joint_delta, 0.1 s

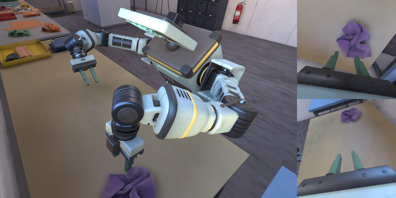R joints 137 51 -86 96 -48 67 -47, 547 -141 190, 1 74 -67, 100 -1 1, 32. L joints 142 41 -88 71 -83 98 -144, 639 309 177, 14 -7 -99, -8 99 -8, 49. Torso joints 277. Base. Camera 749 584 626, -48 -63 -61, -80 60 0

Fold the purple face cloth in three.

R500500500499500500499500 L500499500499500500500500 B500515499
